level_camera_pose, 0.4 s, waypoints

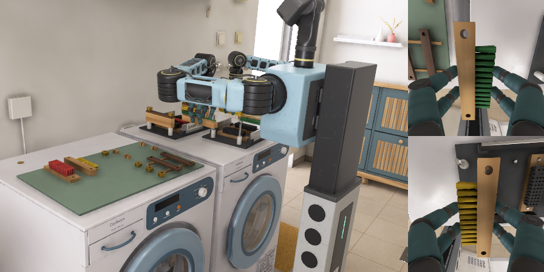R 154 420 1711, 1 100 0, 60 0 80, 44, tips 19 -29 130, 19 31 131, -19 30 131, -19 -29 131. L 15 418 1528, 0 100 0, 61 0 79, 44, tips 18 29 130, 19 -30 131, -19 -30 131, -19 30 131. Base. Camera 1420, 2 30 95, 100 -6 0
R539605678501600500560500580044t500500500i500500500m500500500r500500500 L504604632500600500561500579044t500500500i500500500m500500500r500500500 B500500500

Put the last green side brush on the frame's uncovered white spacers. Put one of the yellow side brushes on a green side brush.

R539605678501600500560500580029t500520494i500467488m500468488r500532488 L504604632500600500561500579029t500481495i500533488m500533487r500468488 B509394512
